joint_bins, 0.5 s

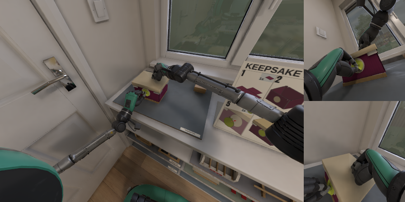R joints 85 10 -80 68 52 -26 51, 659 181 131, 12 59 -80, 85 35 39, 0, tips 21 44 80, 17 50 125, 6 44 75, -10 40 66, -22 38 60. L joints 5 41 -20 107 -112 -28 157, 575 217 67, 90 -29 -33, -37 -9 -92, 0, tips 16 -41 124, 17 -52 125, 6 -45 63, -10 -43 56, -22 -42 51. Torso joints 174. Base. Camera 176 25 458, 65 24 -72, 28 -96 -6

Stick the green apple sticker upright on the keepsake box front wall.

128 128 128 128 128 128 128 0 128 128 128 128 127 128 128 128 128 128 128 128 128 128 128 130 128 127 126 127 128 129 0 128 127 128 128 127 128 128 128 128 128 128 128 128 128 128 128 128 128 128
